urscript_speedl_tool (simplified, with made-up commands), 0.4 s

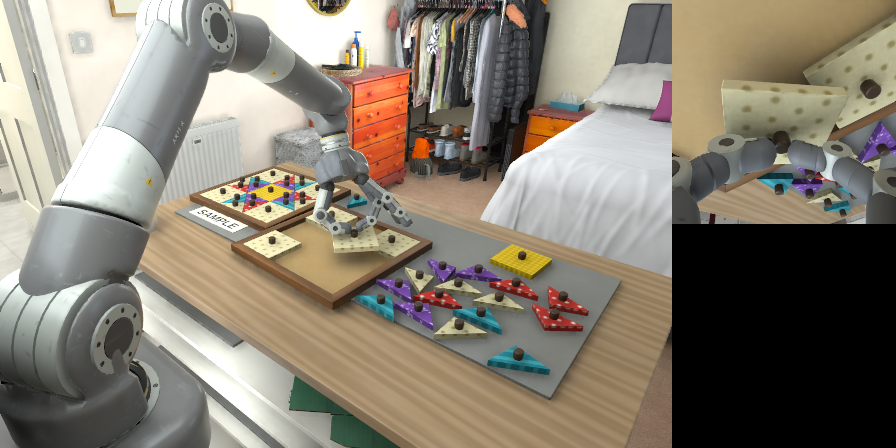R 38 457 895, 22 92 -32, 97 -16 18, 8, tips 0 -18 158, 30 106 171, 0 13 160, -30 106 171. Base. Camera 533, 0 44 90, 100 1 0

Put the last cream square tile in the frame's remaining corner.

speedl(in_tool([-0.107, -0.079, 0.027, 0.41, -0.20, 1.08]), a=5)
rq_move(255)
set_thumb([0.000, 0.000, 0.000])
set_index([0.000, 0.000, 0.000])
set_middle([0.000, 0.000, 0.000])
set_ring([0.000, 0.000, 0.000])
set_base([0.000, 0.000, 0.000])
